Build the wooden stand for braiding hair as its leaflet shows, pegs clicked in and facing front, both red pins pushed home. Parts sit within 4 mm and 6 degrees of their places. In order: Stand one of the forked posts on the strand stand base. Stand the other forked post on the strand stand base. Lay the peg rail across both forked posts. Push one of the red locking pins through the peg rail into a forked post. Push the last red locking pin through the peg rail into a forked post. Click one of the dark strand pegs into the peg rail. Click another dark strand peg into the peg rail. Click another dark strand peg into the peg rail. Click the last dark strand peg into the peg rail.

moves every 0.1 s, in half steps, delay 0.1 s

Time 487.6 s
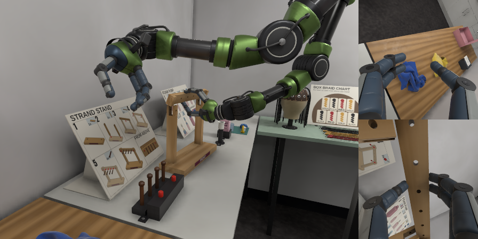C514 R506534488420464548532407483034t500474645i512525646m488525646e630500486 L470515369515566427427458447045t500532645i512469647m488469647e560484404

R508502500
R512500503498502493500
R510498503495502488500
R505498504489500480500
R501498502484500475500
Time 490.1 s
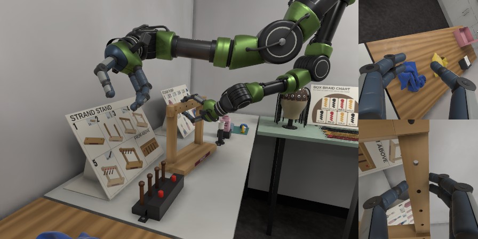C514 R506544489414499551501400499034t500474645i512525646m488525646e632501488 L470515369515566427427458447045t500532645i512469647m488469647e560484404

R503502503498500501500t500512496i500489497m500489497 L505508505504500501500
Rt500499500i500499500m500499500 L507522512510500503500
Rt500498500i500501500m500501500 L514546523517498507500
R504500501502500499500t500497500i500502500m500502500 L520568533526498510500
Rt500497500i500503500m500503500 L527594543536498512500
R506500500t500495500i500505499m500505499 L531612552542496514500
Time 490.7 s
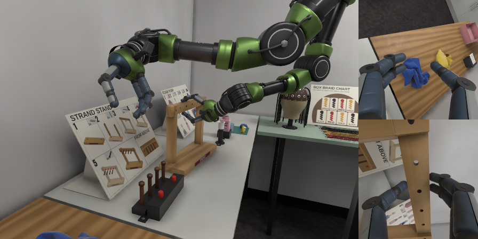C514 R506544489414499551501400499040t500471645i512528647m488528647e632501488 L471524373513574434429461442045t500532645i512469647m488469647e563486404

R514498496i500505500m500505500 L537626560548496516500
R522498490t500497501i500503500m500503500 L538630563549494516500
R535496481500498500500 L540630565551494517500
R543494473505494497500 L542630566553494517500
R546492469513488491500 L544628566553494517500
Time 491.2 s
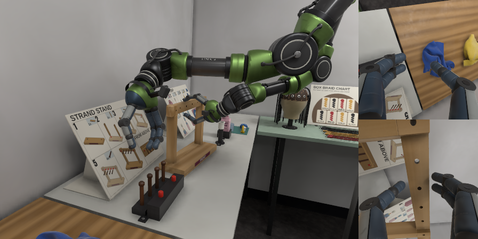C514 R510544487414499550501400499049t500467645i512533647m488533647e636502489 L478551386505593463435475428045t500532645i512469647m488469647e572492402

R541486466523478484500 L544624566553494517500
R528480466534468474500 L538612563548494516500
R517472469544458469500 L532596555542494512500
R506466473551452467500 L523572542533494509500
R501466475554448463500 L517548530523496507500
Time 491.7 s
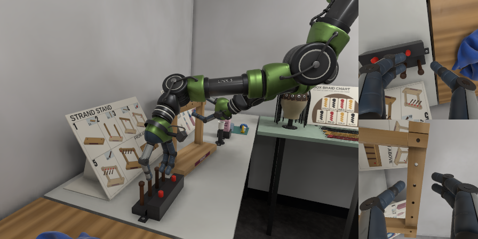C514 R516540480405504532488404476049t500467646i512533647m488533647e645503491 L485575399496600497440495421045t500532645i512469647m488469647e581497400

R496462478554446463500 L512526518513498506500
R493462479555444461500 L506510510
R491460481554444463500
R490460483556444464500 L502498501502500501500
R489462487554444463500
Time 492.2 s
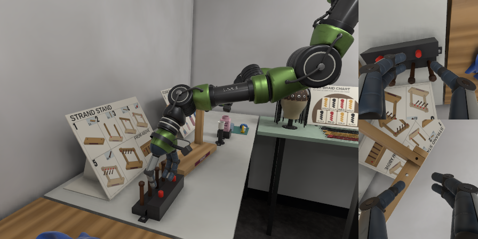C514 R514533474403524499482426436049t500467646i512533647m488533647e646504493 L487580403493600504441499419045t500532645i512469647m488469647e582497400

R486464490554444463500 L502498501
R483468493554442463500
R480470498554442463500
R478474504552440463500
R477476508552440463500
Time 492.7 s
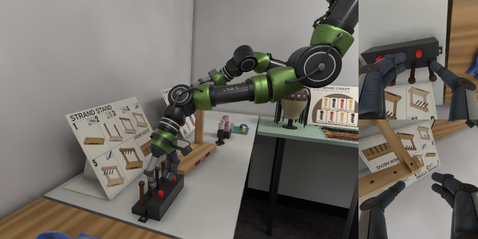C514 R511528472417550478497456410049t500467646i512533647m488533647e640503492 L487580403493600505441500419045t500532645i512469647m488469647e582497400

R473482513550440464500
R472486517550440464500
R472490519550438464500
R473494521548438462500
R474498524548438462500
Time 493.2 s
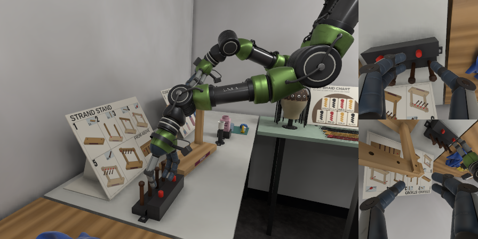C514 R505525474445579471531487406049t500467646i512533647m488533647e624498490 L487580403493600505441500419045t500532645i512469647m488469647e582497400

R474500524546438461500
R478504525546436463500
R481508524544436463500
R485512523539442465500
R488512520533450470500
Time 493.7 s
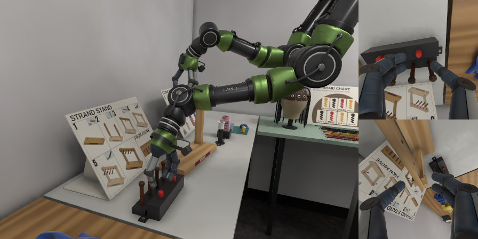C514 R501526479481597484569502427049t500467646i512533647m488533647e607490489 L487580403493600505441500419045t500532645i512469647m488469647e582497400

R494510515525462478500
R497506512517472484500
hold
hold
hold
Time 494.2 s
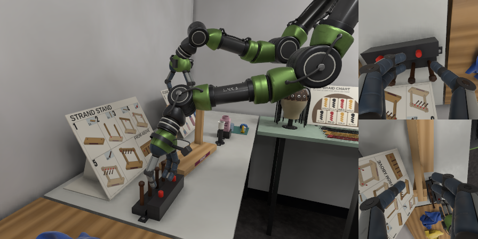C514 R499529482500600499586500449049t500467646i512533647m488533647e599484487 L487580403493600505441500419045t500532645i512469647m488469647e582497400

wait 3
L502498499
hold
L502498499
hold
hold
R504506501t500505500i500495500m500495500 L502504501t500492500i500509500m500508500
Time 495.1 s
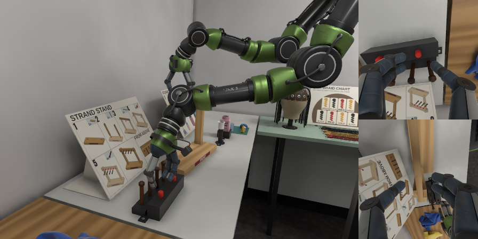C514 R499529482500600500586500449049t500467646i512533647m488533647e599484487 L487580402493600505441500419045t500532645i512469647m488469647e582497400

R502514501502500501500 L501512498t500497500i500503500m500502500
R502528499t500505500i500495500m500495500 L501526498t500489497i500509498m500509498
R502536499t500505500i500495500m500495500 L499536498t500495500i500505500m500505500
R502540499t500505500i500495500m500495500 L501538498
R502536499t500505500i500495500m500495500 L501534498t500499502i500503501m500503501
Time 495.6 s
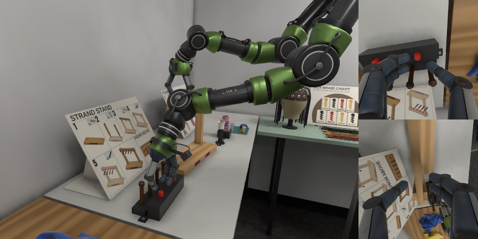C514 R499534482500600500586500449036t500473646i512526647m488526647e600484487 L486585402493600505441500419028t500522644i512478646m488477646e579496400

R504528501t500505500i500495500m500495500 L502526499t500494499i500505499m500505499
R504518501t500505500i500495500m500495500 L502516501t500484494i500512496m500512496
Rt500505500i500495500m500495500 L504508501t500501500i500501500m500501500
Rt500505500i500495500m500495500 Li500497501
Rt500505500i500495500m500495500 Lt500509503
